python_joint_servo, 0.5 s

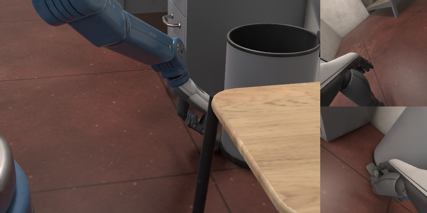R joints -10 20 29 56 3 -44 61, 315 -733 51, 1 24 -97, 5 -97 -24, 0, tips 46 110 134, 40 151 174, 7 57 90, -14 54 83, -31 53 78. L joints 16 16 -83 94 -20 -76 88, 409 -78 202, 0 0 -100, -100 0 0, 136, tips 21 15 175, 30 -148 177, 6 -149 178, -18 -150 173, -40 -147 146. Torso joints 101. Camera -974 -396 815, 88 -18 -45, -20 -98 0
right.servo_j([-0.171, 0.340, 0.508, 0.982, 0.048, -0.776, 1.060])
right.gripper.move(0.000)
right.move_thumb(0.046, 0.110, 0.134)
right.move_index(0.040, 0.151, 0.174)
right.move_middle(0.007, 0.057, 0.090)
right.move_ring(-0.014, 0.054, 0.083)
right.move_little(-0.031, 0.053, 0.078)
left.servo_j([0.272, 0.287, -1.445, 1.635, -0.346, -1.320, 1.532])
left.gripper.move(0.136)
left.move_thumb(0.021, 0.015, 0.175)
left.move_index(0.030, -0.148, 0.177)
left.move_middle(0.006, -0.149, 0.178)
left.move_ring(-0.018, -0.150, 0.173)
left.move_little(-0.040, -0.147, 0.146)
torso.move(0.101)

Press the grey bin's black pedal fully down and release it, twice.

right.servo_j([-0.157, 0.363, 0.498, 0.947, 0.129, -0.809, 0.997])
right.move_thumb(0.046, 0.111, 0.134)
right.move_index(0.045, 0.163, 0.170)
left.servo_j([0.273, 0.288, -1.445, 1.639, -0.345, -1.323, 1.530])
torso.move(0.099)
